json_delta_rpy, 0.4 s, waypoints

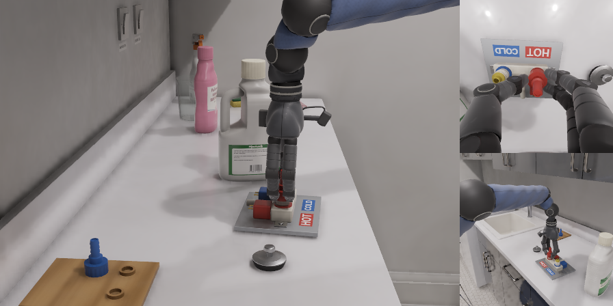R 751 -332 77, 0 -1 -100, -13 99 0, 26, tips 0 -25 176, 15 24 177, -15 23 178. Base. Camera 506 693 469, 31 -90 -29, -94 -33 0

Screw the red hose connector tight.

{"arm": {"rotation": {"roll": 0.1, "pitch": 0.1, "yaw": -4.5}, "grip": 0.08, "thumb": {"thumb_x": 0.0, "thumb_y": 28.0, "thumb_z": -12.0}, "index": {"index_x": 0.0, "index_y": -21.4, "index_z": -7.8}, "middle": {"middle_x": 0.0, "middle_y": -21.1, "middle_z": -8.0}}, "base": {"forward": -0.1, "left": -0.1, "turn_left": -0.1}}
